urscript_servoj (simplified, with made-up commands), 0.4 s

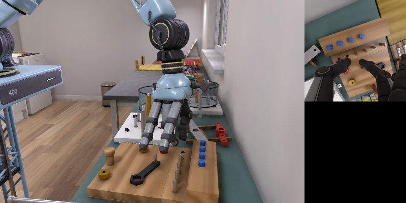R joints -23 39 -33 114 29 28 86, 688 -67 117, 11 -12 -99, -41 -91 7, 22, tips 0 -24 176, 30 124 157, 0 21 178, -30 122 160. Torso joints 528. Camera 731 -689 406, -18 94 -29, 98 18 -1
servoj([-0.4061, 0.6781, -0.5831, 1.9842, 0.5090, 0.4947, 1.4994])
rq_move(219)
set_thumb([0.000, -0.024, 0.176])
set_index([0.030, 0.124, 0.157])
set_middle([0.000, 0.021, 0.178])
set_ring([-0.030, 0.122, 0.160])
set_torso([0.528])

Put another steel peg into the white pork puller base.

servoj([-0.3841, 0.7246, -0.5761, 1.9648, 0.5428, 0.4698, 1.5257])
set_middle([0.000, 0.022, 0.178])
set_ring([-0.030, 0.126, 0.156])
